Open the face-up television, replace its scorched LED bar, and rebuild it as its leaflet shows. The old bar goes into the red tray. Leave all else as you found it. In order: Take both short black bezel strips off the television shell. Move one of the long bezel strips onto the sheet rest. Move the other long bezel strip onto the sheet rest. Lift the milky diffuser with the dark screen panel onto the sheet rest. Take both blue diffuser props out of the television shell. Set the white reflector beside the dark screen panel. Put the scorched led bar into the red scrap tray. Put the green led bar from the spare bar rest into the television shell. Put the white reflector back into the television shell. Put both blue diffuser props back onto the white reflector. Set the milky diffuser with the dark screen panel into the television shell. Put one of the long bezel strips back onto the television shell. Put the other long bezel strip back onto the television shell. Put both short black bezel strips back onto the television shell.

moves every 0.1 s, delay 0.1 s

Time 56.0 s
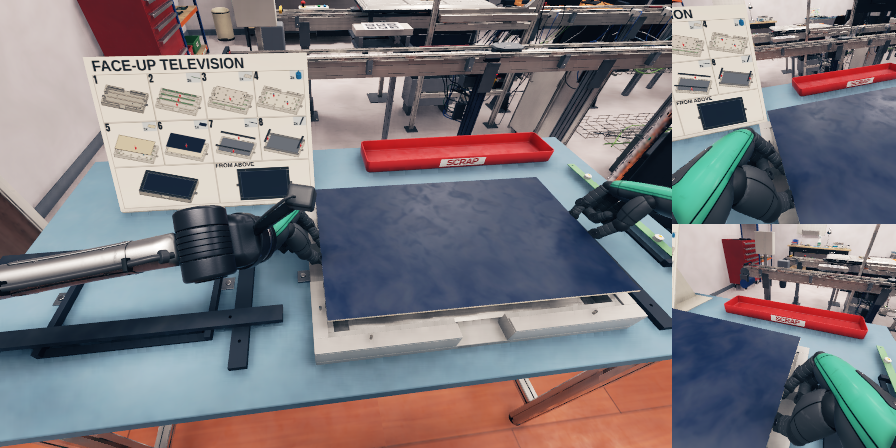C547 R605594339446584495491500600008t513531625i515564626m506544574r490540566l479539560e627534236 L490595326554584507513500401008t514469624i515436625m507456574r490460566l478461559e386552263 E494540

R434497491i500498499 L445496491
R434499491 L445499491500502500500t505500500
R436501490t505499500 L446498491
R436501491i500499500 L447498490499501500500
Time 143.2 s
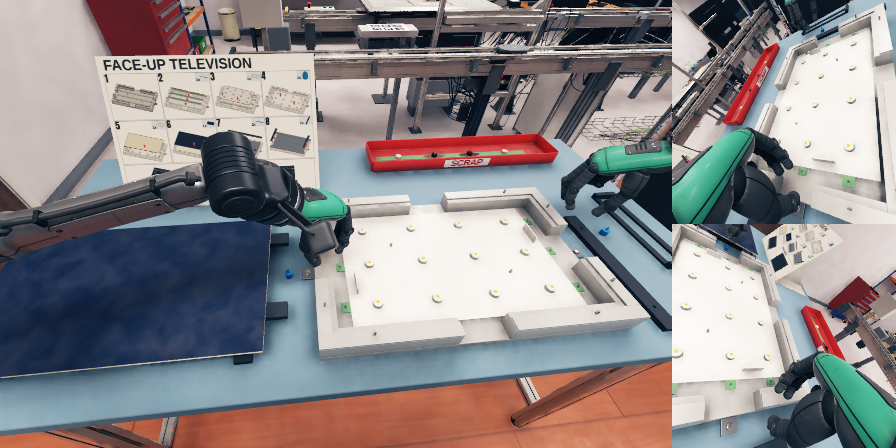C547 R618593350500600500417500556027t515526625i524568626m507568626r490541566l479539560e622539259 L495593324500600500433500426026t515474624i523432625m506432625r490459566l479461560e400554276 E494540

R519501502500518500500 L487501502500481500500
R519501502501518500500 L487501503500481500500
R519501502501518500500 L487501503500481501500e499497501
R519501503500518500500 L487501503500481501500e500495502
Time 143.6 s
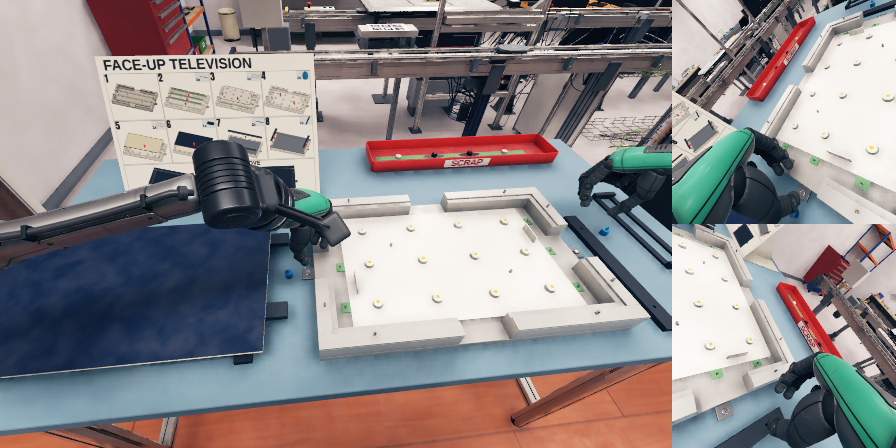C547 R627593352500600501437500578027t515526625i524568626m507568626r490541566l479539560e624538254 L489593325501600500459500409026t515474624i523432625m506432625r490459566l479461560e398554275 E494540

R519501503500518500500 L487501503500481500500e501498501
R519500503500518500500 L487501503500482500500
R518501502500518500500 L487502502500482501500
R518501502500518500500 L487501502500481501500
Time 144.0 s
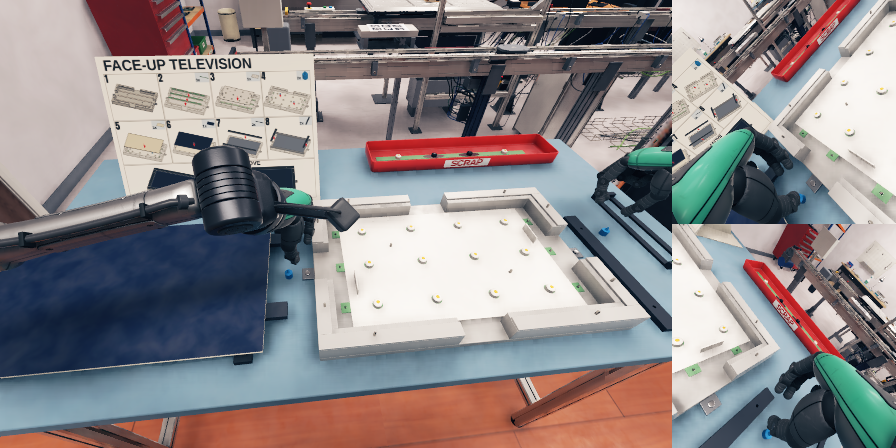C547 R635593353500600500459500591027t515526625i524568626m507568626r490541566l479539560e625538252 L484594326500600500485500401026t515474624i523432625m506432625r490459566l479461560e399554275 E494540

R518503502500518499500 L488503503499481500500
R516515502500515499500 L490515503499484500500
R512528502500511500500 L492528502500488500500
R507534501500507500500 L495533500
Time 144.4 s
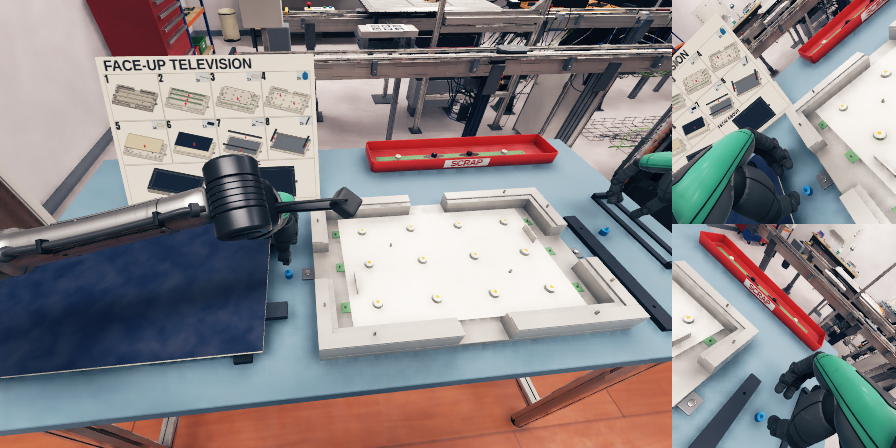C547 R641598353500600500480500598027t515526625i524568626m507568626r490541566l479539560e625538251 L479599327501600499508499400027t515474624i523432625m506432625r490459566l479461560e400558275 E494540

R502529500 L498530500500498501500e500507498
R500518499 L500519500
hold
R500501500 L500501499
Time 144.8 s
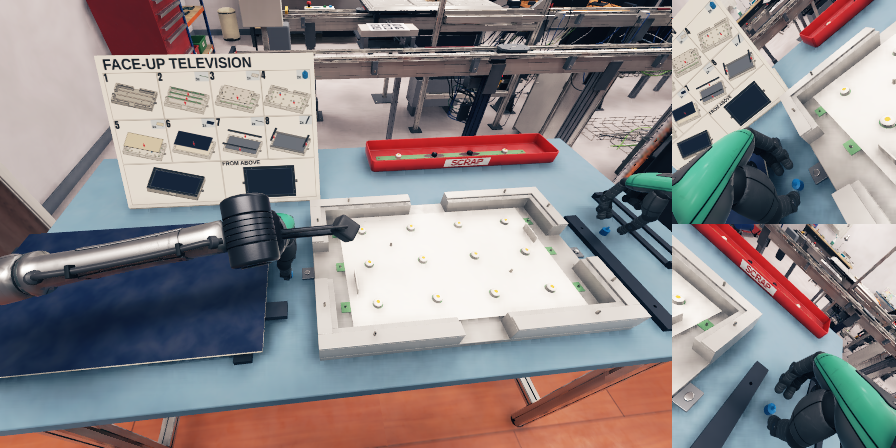C547 R642606353500600500483500598027t515526625i524568626m507568626r490541566l479539560e625540252 L479607327500600499510499400027t515474624i523432625m506432625r490459566l479461560e400560274 E494540

hold
hold
hold
R500506500 L500505500
R500510500 L500510500
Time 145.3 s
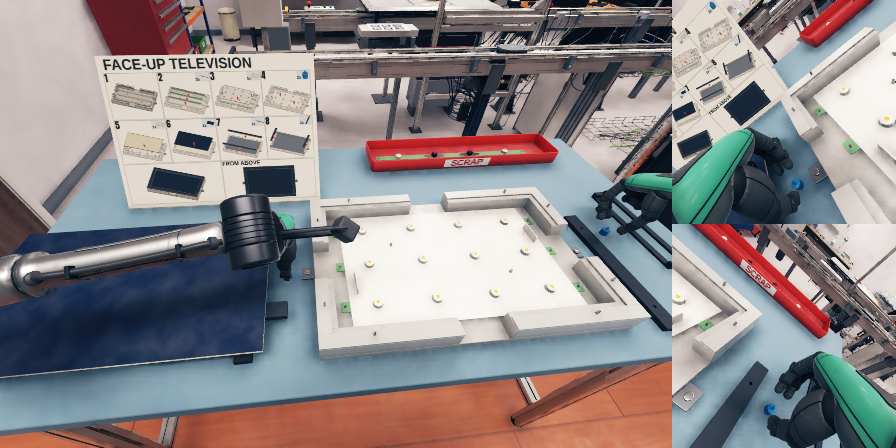C547 R642606353500600500482500598027t515526625i524568626m507568626r490541566l479539560e625540252 L479607327500600499510499400027t515474624i523432625m506432625r490459566l479461560e400560274 E494540

R500512500 L500512500
R500510501 L500510500
R500509500 L500509500
R500508500 L500508500
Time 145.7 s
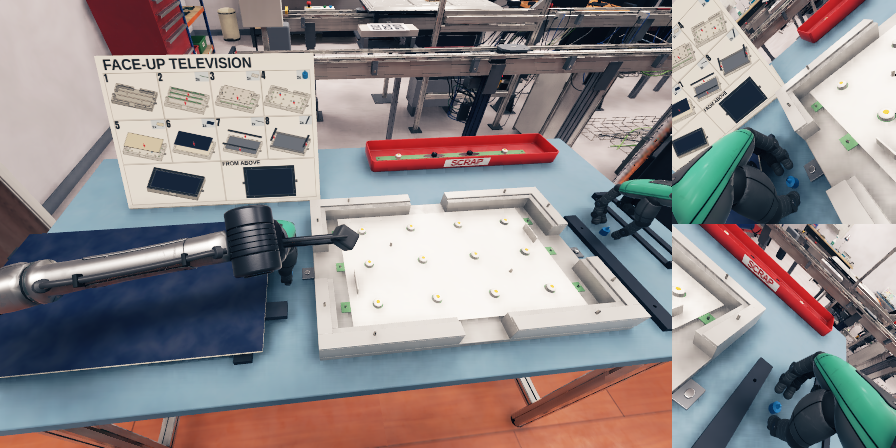C547 R642610354500600500482500598027t515526625i524568626m507568626r490541566l479539560e624541253 L479611327500600499510499400027t515474624i523432625m506432625r490459566l479461560e401562274 E494540

hold
R500503500
hold
Rt500507500i500494500m500494500 Lt500494500i500505500m500504500
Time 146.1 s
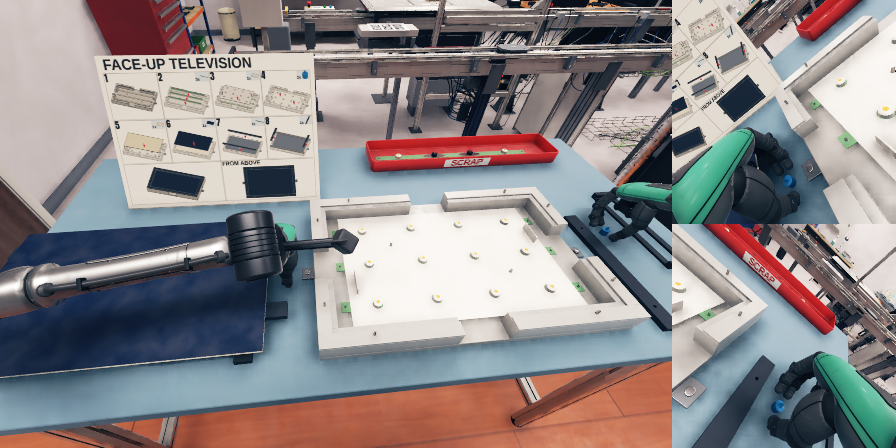C547 R642612354500600500482500598027t515526625i524568626m507568626r490541566l479539560e624541254 L479612327500600499510499400027t515474624i523432625m506432625r490459566l479461560e401562274 E494540

L500502500
Ri500494500m500494500 Li500505500m500505500
Rt500506500i500494500m500494500 Lt500495500i500505500m500505500
Rt500505500i500494500m500494500 Lt500496500i500505500m500505500
